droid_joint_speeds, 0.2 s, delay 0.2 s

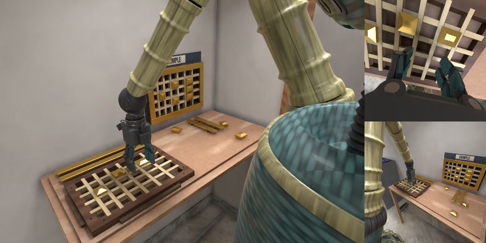R joints 156 -3 14 121 -6 -34 32, 606 -94 92, 1 0 -100, -23 -97 0, 64. Torso joints 512. Camera 96 335 533, 55 -73 -41, -81 -59 -3

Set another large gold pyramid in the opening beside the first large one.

[0.16, 0.28, -0.40, 0.27, -0.21, 0.11, -0.27, 0.43, 0.000]
